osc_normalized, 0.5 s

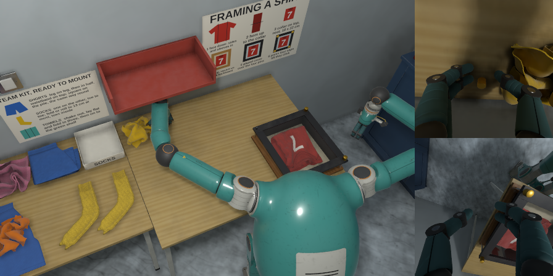R 385 -345 160, -1 1 -100, -69 72 1, 39, tips 0 -29 145, 12 27 146, -12 27 147. L 624 539 23, 19 6 -98, -30 95 0, 37, tips 0 27 145, 12 -26 146, -12 -26 146. Base. Camera -543 450 1491, 58 -7 -81, -11 -99 1

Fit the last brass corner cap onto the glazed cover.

[0.000, 0.000, 0.000, 0.000, 0.000, 0.000, 0.38, 0.000, 0.000, 0.000, 0.000, 0.000, 0.000, 0.000, 0.000, 0.000, 0.157, 0.054, -0.014, -0.003, 0.004, 0.000, 0.53, 0.000, 0.004, 0.003, 0.000, 0.006, -0.001, 0.000, 0.008, 0.003, 0.000, 0.000, 0.000]
